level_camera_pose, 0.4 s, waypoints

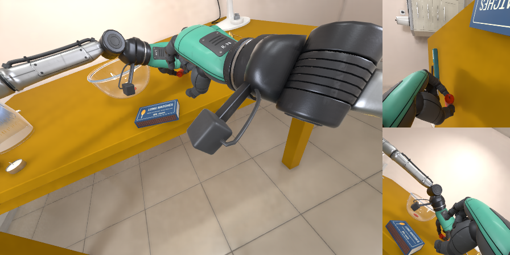R -51 127 285, -46 64 62, -39 -77 50, 29, tips 15 16 125, 16 77 125, 6 43 74, -10 41 66, -21 39 60. L -92 210 517, 8 70 71, -99 0 12, 8, tips 15 -31 124, 15 -64 125, 7 -44 70, -10 -41 62, -21 -39 56. Camera 992, -16 66 73, 97 24 0
R487532321454564562461423550029t500500500i500500500m500500500r500500500l500500500 L477553379508570571401500512008t500500500i500500500m500500500r500500500l500500500

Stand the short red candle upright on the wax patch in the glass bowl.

Rr500499500 L477552379508570571401500512004t500498500i500503499m500500501r500500501
